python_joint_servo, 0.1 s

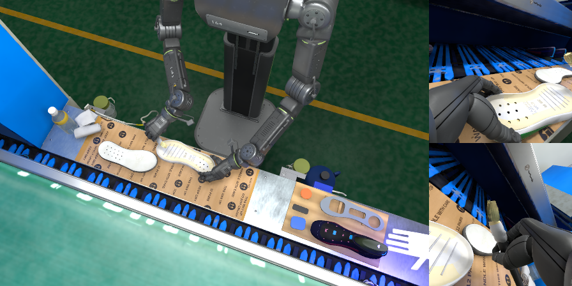R joints -9 17 -30 101 -48 -65 69, 429 -220 78, 25 -32 -91, 87 -34 36, 0, tips 12 34 104, 17 42 105, 3 36 104, -10 40 102, -23 42 92. L joints 8 11 -29 67 80 -31 -18, 449 3 26, -14 -75 -65, -98 18 -1, 70, tips 13 2 104, 18 -79 106, 4 -81 105, -10 -80 102, -23 -80 90. Torso joints 853. Base. Camera 781 188 1252, -33 -14 -93, -34 94 -2
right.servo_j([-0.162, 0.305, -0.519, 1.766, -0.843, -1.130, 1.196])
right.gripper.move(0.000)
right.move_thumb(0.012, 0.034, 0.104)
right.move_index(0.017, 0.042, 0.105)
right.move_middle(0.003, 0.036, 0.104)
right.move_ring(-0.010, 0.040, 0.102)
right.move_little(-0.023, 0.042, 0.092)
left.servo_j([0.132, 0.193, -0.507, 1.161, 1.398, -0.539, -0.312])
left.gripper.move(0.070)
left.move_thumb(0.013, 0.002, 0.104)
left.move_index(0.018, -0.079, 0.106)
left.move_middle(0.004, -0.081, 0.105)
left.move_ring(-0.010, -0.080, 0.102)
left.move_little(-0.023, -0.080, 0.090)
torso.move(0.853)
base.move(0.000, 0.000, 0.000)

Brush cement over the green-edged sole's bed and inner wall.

right.servo_j([-0.119, 0.173, -0.392, 1.693, -0.837, -1.255, 1.289])
right.move_thumb(0.011, 0.047, 0.099)
right.move_index(0.017, 0.033, 0.101)
right.move_middle(0.004, 0.033, 0.102)
right.move_ring(-0.010, 0.039, 0.102)
left.servo_j([0.136, 0.192, -0.507, 1.155, 1.399, -0.543, -0.310])
left.gripper.move(0.055)
left.move_thumb(0.014, -0.014, 0.105)
left.move_index(0.017, -0.071, 0.107)
left.move_middle(0.003, -0.077, 0.105)
left.move_ring(-0.009, -0.078, 0.102)
left.move_little(-0.026, -0.080, 0.090)
